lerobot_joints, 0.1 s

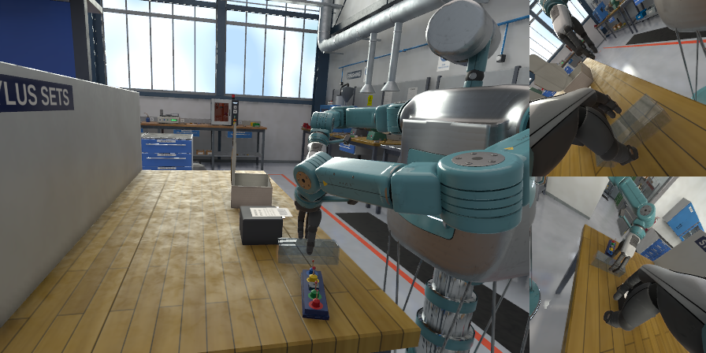R joints 84 83 -85 140 83 -50 3, 339 -226 136, 0 0 -100, 58 81 0, 14, tips 15 26 124, 15 67 125, 6 43 74. L joints 78 20 -88 88 98 -56 -41, 429 -28 50, 0 0 -100, 18 98 0, 68, tips 15 -6 124, 24 -88 125, 6 -89 125. Torso joints 359. Base. Camera 699 646 365, -22 -95 -21, -98 21 5
{"right_j1.pos": 83.8, "right_j2.pos": 83.3, "right_j3.pos": -84.9, "right_j4.pos": 140.0, "right_j5.pos": 82.6, "right_j6.pos": -50.1, "right_j7.pos": 3.2, "right_grip.pos": 15, "right_thumb_x.pos": 15.0, "right_thumb_y.pos": 26.1, "right_thumb_z.pos": 124.2, "right_index_x.pos": 15.3, "right_index_y.pos": 67.0, "right_index_z.pos": 124.9, "right_middle_x.pos": 6.4, "right_middle_y.pos": 43.1, "right_middle_z.pos": 74.5, "left_j1.pos": 78.0, "left_j2.pos": 20.2, "left_j3.pos": -87.7, "left_j4.pos": 87.6, "left_j5.pos": 97.6, "left_j6.pos": -55.6, "left_j7.pos": -41.1, "left_grip.pos": 71, "left_thumb_x.pos": 14.9, "left_thumb_y.pos": -5.7, "left_thumb_z.pos": 124.2, "left_index_x.pos": 23.8, "left_index_y.pos": -88.0, "left_index_z.pos": 125.4, "left_middle_x.pos": 6.3, "left_middle_y.pos": -89.1, "left_middle_z.pos": 125.0, "t1.pos": 358.7, "forward.pos": 0.0, "left.pos": 0.0, "turn_left.pos": 0.0}

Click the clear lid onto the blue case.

{"right_j1.pos": 83.8, "right_j2.pos": 83.3, "right_j3.pos": -84.9, "right_j4.pos": 140.0, "right_j5.pos": 82.6, "right_j6.pos": -50.1, "right_j7.pos": 3.2, "right_grip.pos": 15, "right_thumb_x.pos": 15.1, "right_thumb_y.pos": 26.2, "right_thumb_z.pos": 124.2, "right_index_x.pos": 15.1, "right_index_y.pos": 66.7, "right_index_z.pos": 124.9, "right_middle_x.pos": 6.4, "right_middle_y.pos": 43.2, "right_middle_z.pos": 74.7, "left_j1.pos": 76.7, "left_j2.pos": 20.0, "left_j3.pos": -88.0, "left_j4.pos": 86.7, "left_j5.pos": 96.8, "left_j6.pos": -54.8, "left_j7.pos": -42.1, "left_grip.pos": 71, "left_thumb_x.pos": 15.1, "left_thumb_y.pos": -4.7, "left_thumb_z.pos": 124.2, "left_index_x.pos": 23.8, "left_index_y.pos": -87.8, "left_index_z.pos": 125.4, "left_middle_x.pos": 6.3, "left_middle_y.pos": -89.2, "left_middle_z.pos": 125.0, "t1.pos": 358.7, "forward.pos": 0.0, "left.pos": -0.2, "turn_left.pos": 0.0}
